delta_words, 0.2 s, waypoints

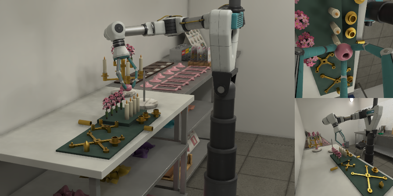R -98 540 2211, 20 94 -28, 56 -34 -75, 36, tips 0 -25 199, 21 12 199, -21 12 199. Base. Camera 728, 0 26 97, 100 0 0

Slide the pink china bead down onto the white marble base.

R right 19 up 16 away 69 tipaway 0 close 15t500510498i485492495m514492495
